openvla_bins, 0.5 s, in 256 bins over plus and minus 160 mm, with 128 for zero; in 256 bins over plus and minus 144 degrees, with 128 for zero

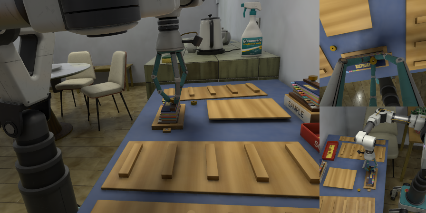R 42 -23 707, 8 94 33, -75 27 -60, 17, tips 0 -15 199, 16 4 199, -10 8 198. Camera 1084, -8 -94 -32

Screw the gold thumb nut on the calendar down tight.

128 128 127 128 130 129 2 129 127 128 127 131 129 129 127 127
